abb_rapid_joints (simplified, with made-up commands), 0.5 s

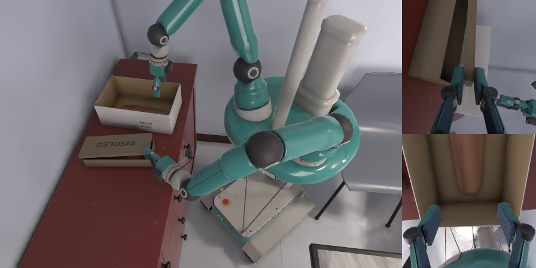R joints 18 -1 121 -29 51 46, 357 -378 170, 7 -8 -99, -75 -67 0, 76. L joints -14 66 89 95 54 -66, 539 -190 87, 10 -98 -18, -1 -18 98, 13. Torso joints 506. Camera 744 375 910, -39 -49 -78, -78 62 0
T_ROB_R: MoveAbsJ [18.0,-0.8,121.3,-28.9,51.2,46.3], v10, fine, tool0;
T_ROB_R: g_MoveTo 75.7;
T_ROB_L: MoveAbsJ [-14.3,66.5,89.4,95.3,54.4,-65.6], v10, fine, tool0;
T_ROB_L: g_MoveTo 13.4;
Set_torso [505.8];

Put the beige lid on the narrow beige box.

T_ROB_L: MoveAbsJ [-12.7,68.5,89.1,96.3,57.7,-64.8], v30, fine, tool0;
T_ROB_L: g_MoveTo 10.2;
